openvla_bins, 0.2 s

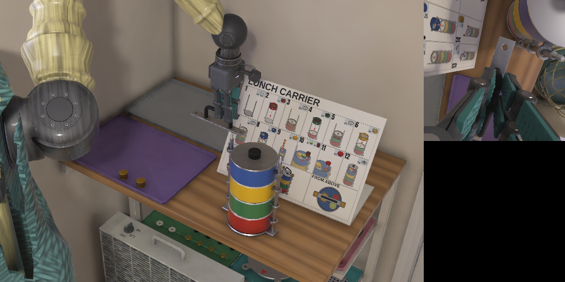R 37 -76 1574, -2 80 60, -58 48 -66, 10. Base. Camera 1985, 2 -81 -59

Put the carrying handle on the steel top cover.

151 128 87 128 133 130 0 128 128 128
